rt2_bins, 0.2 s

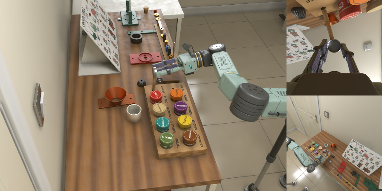R 689 -390 989, 96 -20 -20, 25 93 27, 40. Base. Camera 1145 501 1817, -29 -66 -70, -92 39 1

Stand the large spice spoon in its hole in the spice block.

0 128 128 125 128 128 128 188 128 128 128
